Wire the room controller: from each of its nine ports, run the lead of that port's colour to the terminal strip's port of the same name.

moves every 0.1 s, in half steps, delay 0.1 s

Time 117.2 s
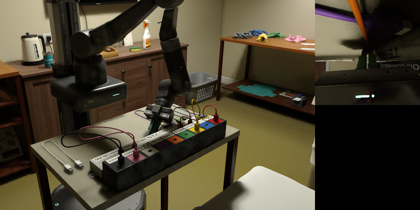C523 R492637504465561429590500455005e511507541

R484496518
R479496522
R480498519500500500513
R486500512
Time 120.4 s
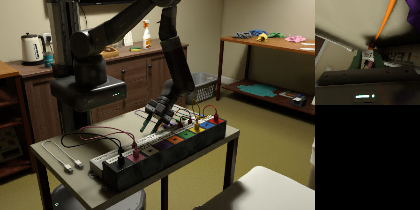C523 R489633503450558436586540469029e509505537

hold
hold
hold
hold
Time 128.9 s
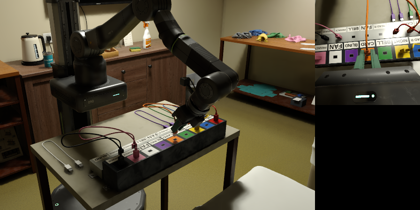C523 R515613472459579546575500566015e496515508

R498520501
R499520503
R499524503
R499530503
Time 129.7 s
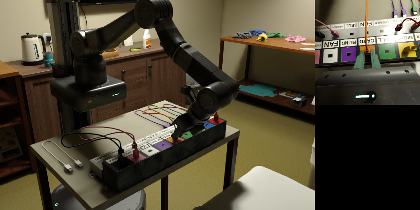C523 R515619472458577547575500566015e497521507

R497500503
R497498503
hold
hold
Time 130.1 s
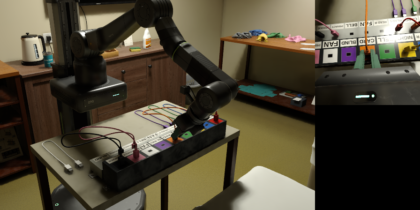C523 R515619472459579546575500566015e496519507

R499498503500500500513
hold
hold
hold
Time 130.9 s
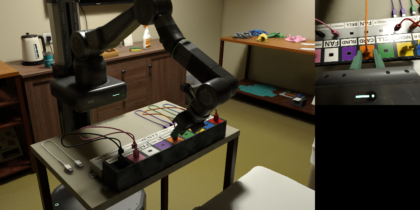C523 R517614470462581544575499566028e495514509

R506398489469488478500
R498398494458476472500
R479416496451468471500
R448450496452466474500
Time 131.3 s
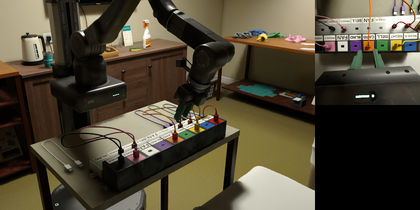C523 R518594467473595518566504575028e484487523

R415478494458468478500
R390494490464470480500
R379498490465472478500
R375500491465474473500
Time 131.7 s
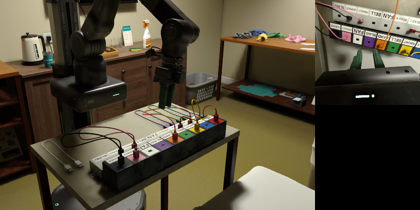C523 R499590465489598484550519585028e466469534

R375500496465480469500
R377500497467488462500
R397500497471496462500
R432498498480502474500
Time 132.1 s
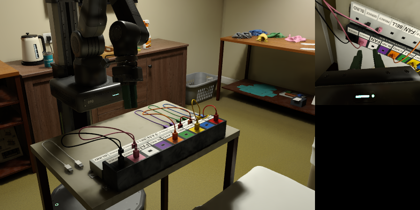C523 R471590464519589459546529584028e448461537

R462498496489506485500
R470498495494506490500
R466498497494506490500e478492500
R467498499495506487500e470494502
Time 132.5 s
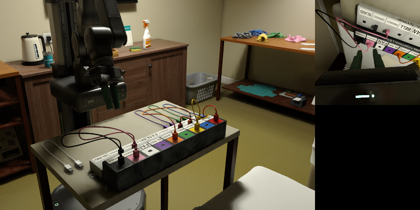C523 R464590464525584452551530580028e443460537

R470500500495504487500
R474500500494504485500
R474500500492504486500
R467504499492504486500
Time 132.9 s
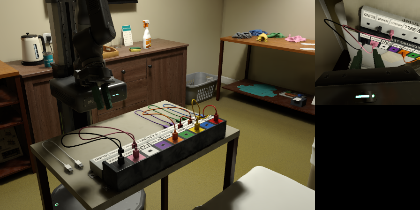C523 R457590463530580447558529576028e435459536

R460512497492506486500
R455514495493508483500
R455514495493506483500
R454514498491506484500
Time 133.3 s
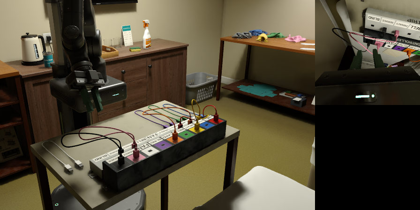C523 R449592462536573441565526572028e424461529

R447534498493508477500
R433572495494508464500
R435602495498506458500
R458612498504504464500
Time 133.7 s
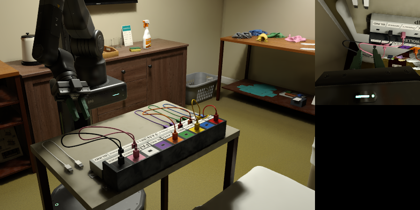C523 R436603461546562436573515567028e404477508

R486600502507502475500
R500574504506500489500
R502544504506500498500
R502518504
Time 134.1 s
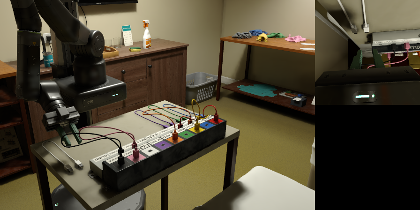C523 R432622461554556438575500566028e394495494

hold
hold
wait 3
R503498501
hold
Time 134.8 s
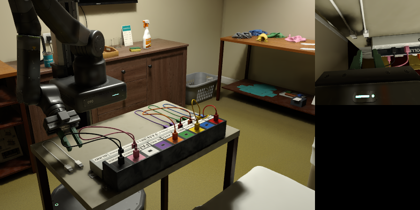C523 R433623461554557438575500566028e394496494

hold
R501500502
hold
R501512502500498500500
R502540499500496500500
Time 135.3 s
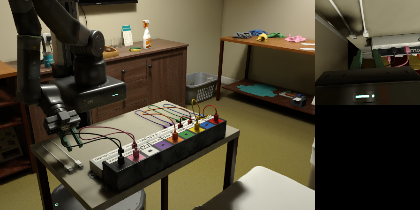C523 R433625461555557439574500567028e394497493

R501560497500494500500
R500560500
R501544502
R502524504
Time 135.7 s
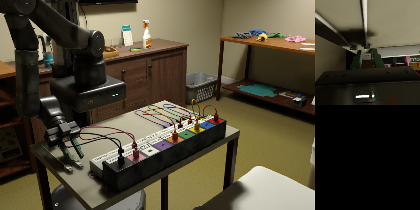C523 R433636460556557440573500568028e391509486

hold
R501500502
R501498502500500500472
hold
hold
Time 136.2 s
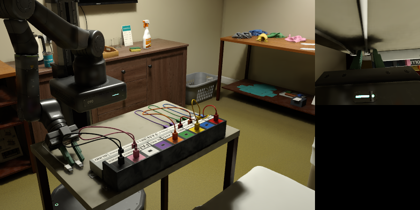C523 R433637460556557440573500568024e390510486

hold
hold
hold
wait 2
R501482502499500498500
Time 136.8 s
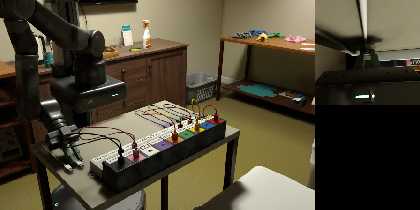C523 R433637461556557440573500568015e390510486

R501460502500500494500
R508438510508496484500
R519424520518492471500
R538432534530486464500
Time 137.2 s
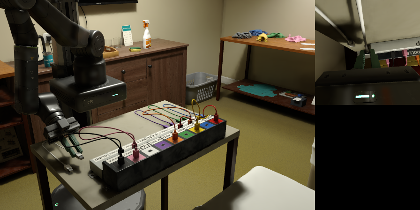C523 R435625462564554445570487570015e393499491

R552450546543480463500
R559474553555472471500
R562492556561466481500
R564500556564464493500
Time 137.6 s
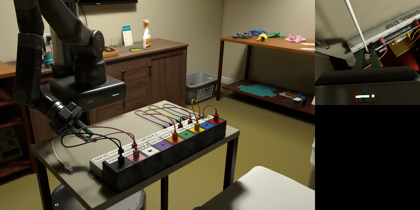C523 R446619473583552479550447568015e403494492

R566500555562462502500
R568500554558460515500
R567500552554460525500
R568500550548460536500
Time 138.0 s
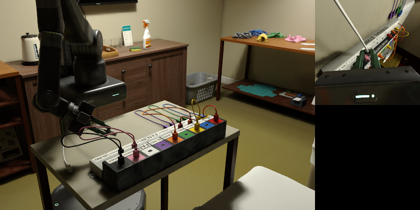C523 R460619484577558527539424552015e424493490

R568500548542460543500
R570500542534460551500
R572500537525460555500
R575500529514464559500
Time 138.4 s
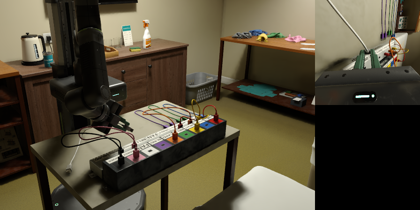C523 R475619492539568561552428547015e452493495

R576500520503468559500
R577498507492474560500
R576500494483480559500
R570500480474488556500
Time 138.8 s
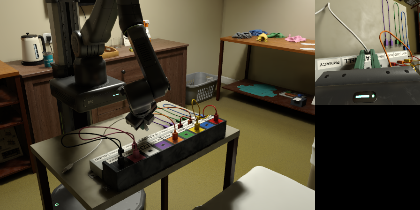C523 R492619494493578562567457561015e477496506

R560500468468496552500
R542500470471502545500
R523500477475504534500
R508500488485502521500
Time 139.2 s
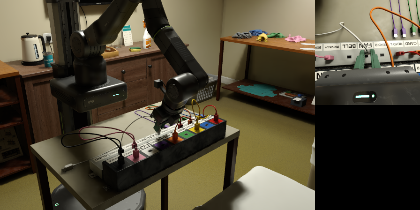C523 R501619488465582545575495566015e490501514

R501500497
hold
R498500501500500500500
hold
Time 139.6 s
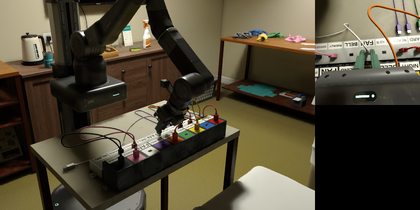C523 R502620487462582543575500566015e491502514

hold
hold
hold
R496498502
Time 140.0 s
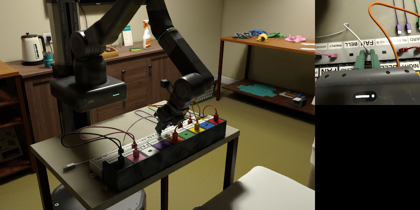C523 R502620487462582543575500566015e491502514

hold
hold
hold
R498508501
R497516499
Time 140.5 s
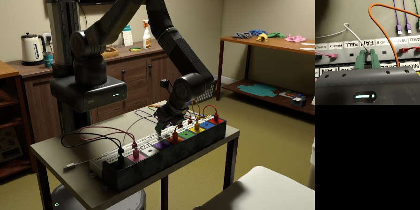C523 R501620487462582543575500566015e491502514

R497520499
R498520501
R497524503497502497500
R495526504493502494500
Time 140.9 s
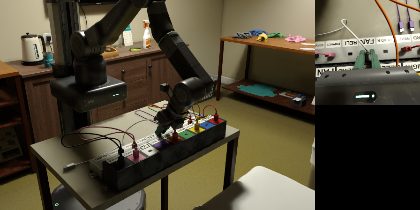C523 R502624487463583542575500566015e492504513

R495530504490502491500
R495534504490500491500
R495532504493500494500
R495524504
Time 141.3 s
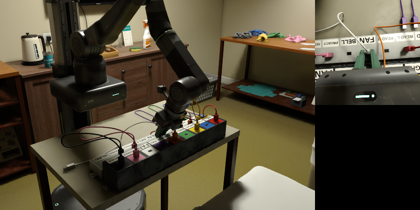C523 R501626487467587537575500566015e492502514

R497514503
R496504502
R496502502
R496500502
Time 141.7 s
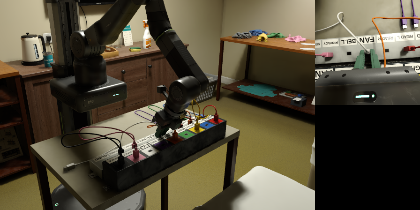C523 R501626487467587537575500566015e491502514

hold
hold
hold
hold
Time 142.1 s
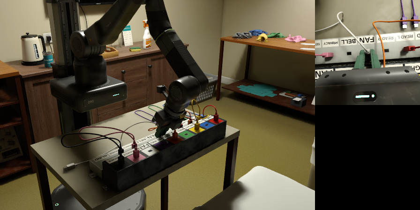C523 R501626487468587537575500566015e491501514

hold
hold
hold
hold
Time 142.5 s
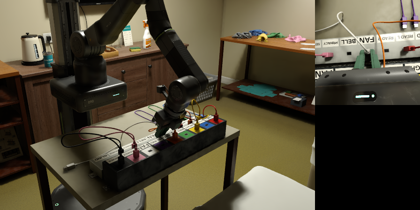C523 R501626487468587537575500566015e491501514

hold
R496500502499500498511
hold
hold
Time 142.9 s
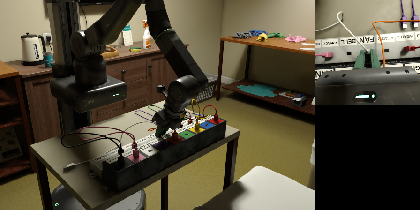C523 R501626487468588536575500566015e491501515

hold
hold
hold
R503490497497502499500
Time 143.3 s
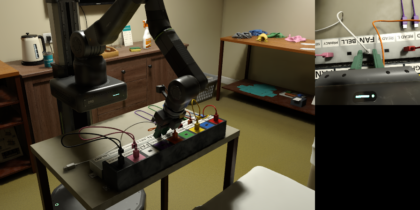C523 R501626487468588536575500566026e491501515

R512468486496502495500
R516438482491502489500
R515412483488504481500
R509396490486512471500
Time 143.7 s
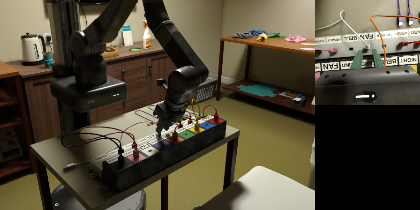C523 R504614484476592531576498565026e485491519

R501392493487522458500
R485398495486530452500
R462412492487538453500
R442438490487544458500
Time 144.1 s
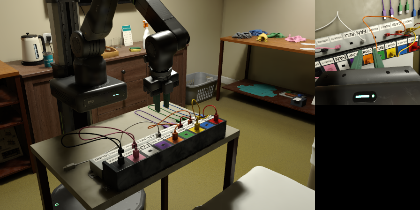C523 R501593482513597522584478549026e464471528

R427468485489550463500
R418490484491554469500
R415498483489556474500
R416500485484556478500
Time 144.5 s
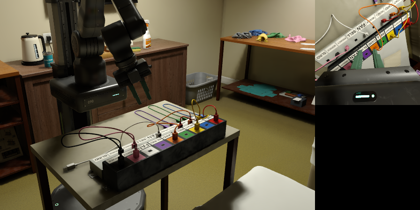C523 R485589479541591503590459517026e446462533

R414498486482558484500
R414498486478558490500
R415500483471558497500
R413500484464556508500
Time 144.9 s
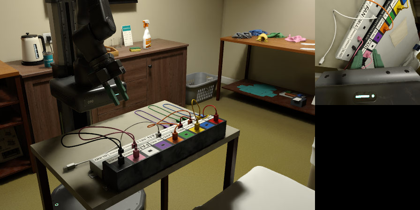C523 R467589475543585469586451486026e437458539

R411500485460550519500
R415500483458540528500
R413500484459536537500
R415500483462536540500
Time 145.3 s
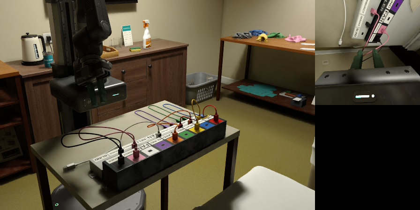C523 R448589471513575436587460471026e437457543

R415500483469542541500
R416508481480550536500
R415528483492556534500
R421558483504558531500
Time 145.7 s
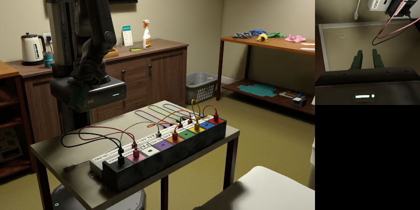C523 R429591468469563429581478446026e443462531

R435590484516556528500
R467610477518546523500
R505616465516528517500
R534598456510512509500
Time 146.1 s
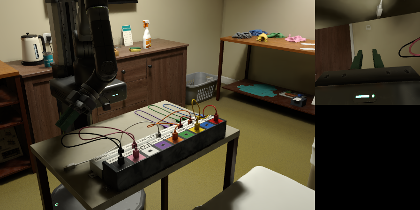C523 R421613462438561451561498421026e451483504

R543570452503502501500
R533540465499496498500
R515516485
hold
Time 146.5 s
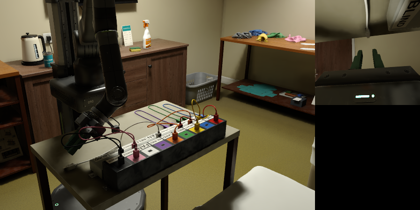C523 R428624455437562452561500421026e457494496

R501498502
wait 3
R501498502
hold
hold
R501498502
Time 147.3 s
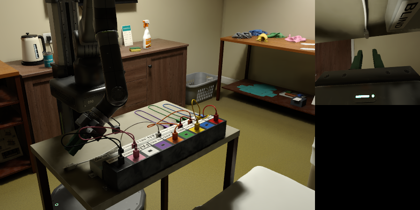C523 R428624455438562452561500421026e457494496

hold
R501502502
R503526503
R506552504499500498500
R505562502
R501552502
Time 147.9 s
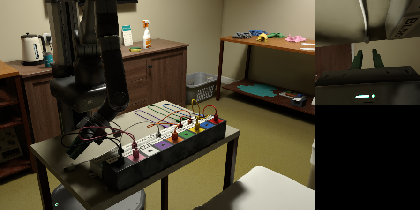C523 R429631455438562452561499421026e460502492

R499530503
R499512503
hold
hold
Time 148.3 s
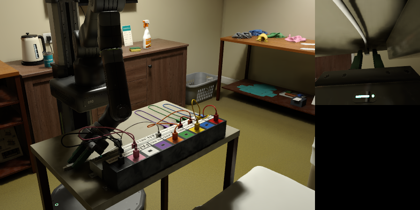C523 R429637455438562452561499421026e461506490

R501498502500500500474
hold
hold
hold
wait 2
